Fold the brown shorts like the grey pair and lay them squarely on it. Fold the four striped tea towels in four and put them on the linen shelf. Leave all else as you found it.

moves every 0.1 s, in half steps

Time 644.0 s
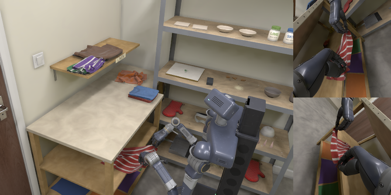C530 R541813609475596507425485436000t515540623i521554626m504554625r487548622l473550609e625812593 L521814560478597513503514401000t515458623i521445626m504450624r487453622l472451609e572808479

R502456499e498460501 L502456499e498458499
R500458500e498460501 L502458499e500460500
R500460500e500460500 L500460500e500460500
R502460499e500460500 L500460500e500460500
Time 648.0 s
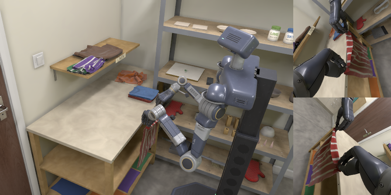C530 R541730609475597507425485436000t515540623i521554626m504554625r487548622l473550609e626727593 L521730560478597513503514401000t515458623i521445626m504450624r487453622l472451609e574723479

hold
hold
hold
hold
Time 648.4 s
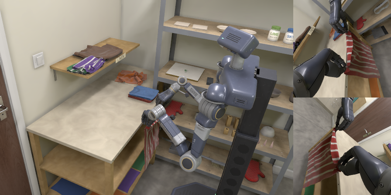C530 R541730609475597507425485436000t515540623i521554626m504554625r487548622l473550609e626727593 L521730560478597513503514401000t515458623i521445626m504450624r487453622l472451609e574723479

hold
hold
hold
R502494499 L502494499
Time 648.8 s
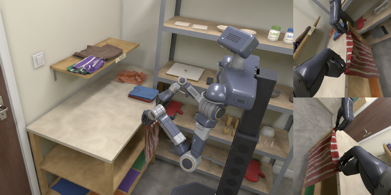C530 R541730609475597507425485436000t515540623i521554626m504554625r487548622l473550609e626727593 L521730560478597513503514401000t515458623i521445626m504450624r487453622l472451609e574723479

R502486499e498486501 L502484499e498486499
R502474499e500474500 L502474499e500474500
R502466499e500464500 L502466499e502466501
R502460499e498460501 L502460499e498460501
